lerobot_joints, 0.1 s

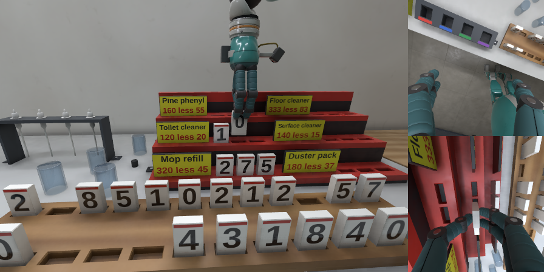R joints 104 62 -89 78 -73 85 55, 546 -256 142, -5 2 -100, -95 31 5, 7, tips 0 -12 145, 12 12 146, -12 12 147. L joints 135 96 -100 116 -61 97 -45, 361 320 295, 0 0 -100, 0 -100 0, 126, tips 0 75 145, 12 -74 147, -12 -74 147. Torso joints 470. Base. Head -21 18. Camera 195 -34 215, 89 -34 -31, -36 -93 0
{"right_j1.pos": 103.7, "right_j2.pos": 61.8, "right_j3.pos": -88.8, "right_j4.pos": 78.4, "right_j5.pos": -72.9, "right_j6.pos": 84.8, "right_j7.pos": 54.5, "right_grip.pos": 6, "right_thumb_x.pos": 0.0, "right_thumb_y.pos": -12.4, "right_thumb_z.pos": 145.1, "right_index_x.pos": 11.5, "right_index_y.pos": 11.9, "right_index_z.pos": 146.4, "right_middle_x.pos": -11.5, "right_middle_y.pos": 11.5, "right_middle_z.pos": 146.6, "left_j1.pos": 135.1, "left_j2.pos": 95.6, "left_j3.pos": -99.7, "left_j4.pos": 115.5, "left_j5.pos": -61.0, "left_j6.pos": 96.5, "left_j7.pos": -44.7, "left_grip.pos": 100, "left_thumb_x.pos": 0.0, "left_thumb_y.pos": 75.1, "left_thumb_z.pos": 145.4, "left_index_x.pos": 11.5, "left_index_y.pos": -74.1, "left_index_z.pos": 146.5, "left_middle_x.pos": -11.5, "left_middle_y.pos": -74.1, "left_middle_z.pos": 146.5, "t1.pos": 470.4, "forward.pos": 0.0, "left.pos": 0.0, "turn_left.pos": 0.0, "pan.pos": -21.0, "tilt.pos": 18.0}

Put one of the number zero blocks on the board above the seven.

{"right_j1.pos": 104.2, "right_j2.pos": 61.7, "right_j3.pos": -90.1, "right_j4.pos": 78.5, "right_j5.pos": -72.5, "right_j6.pos": 83.9, "right_j7.pos": 54.5, "right_grip.pos": 0, "right_thumb_x.pos": 0.0, "right_thumb_y.pos": -0.6, "right_thumb_z.pos": 139.9, "right_index_x.pos": 11.5, "right_index_y.pos": 2.8, "right_index_z.pos": 143.0, "right_middle_x.pos": -11.5, "right_middle_y.pos": 2.0, "right_middle_z.pos": 143.0, "left_j1.pos": 134.9, "left_j2.pos": 95.5, "left_j3.pos": -99.8, "left_j4.pos": 115.5, "left_j5.pos": -61.1, "left_j6.pos": 96.4, "left_j7.pos": -44.8, "left_grip.pos": 100, "left_thumb_x.pos": 0.0, "left_thumb_y.pos": 75.1, "left_thumb_z.pos": 145.4, "left_index_x.pos": 11.5, "left_index_y.pos": -74.1, "left_index_z.pos": 146.5, "left_middle_x.pos": -11.5, "left_middle_y.pos": -74.1, "left_middle_z.pos": 146.5, "t1.pos": 471.0, "forward.pos": -0.2, "left.pos": 0.1, "turn_left.pos": 0.0, "pan.pos": -21.0, "tilt.pos": 18.0}
